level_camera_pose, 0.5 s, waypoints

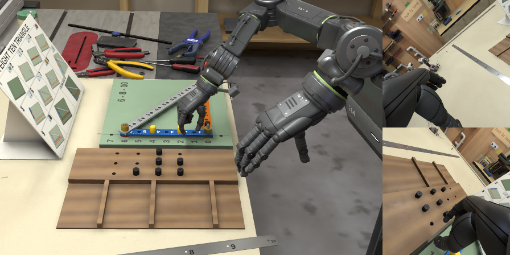R 23 739 1136, 1 100 0, -89 1 -45, 18, tips 13 18 104, 13 60 105, 5 37 62, -8 34 55, -18 33 48. L 136 436 593, 0 100 0, 98 0 18, 81, tips 13 10 103, 18 -89 104, 3 -90 105, -11 -90 102, -24 -88 86. Base. Camera 829, 2 54 84, 100 -3 0
R506685534501600500411501455018t500500500i500500500m500500500r500500500l500500500 L534609398500600500598500518081t500500500i500500500m500500500r500500500l500500500 B500500500

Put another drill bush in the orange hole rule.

R499693518500600500410500456017m500500499l501500501 L534609398500600500598500517081
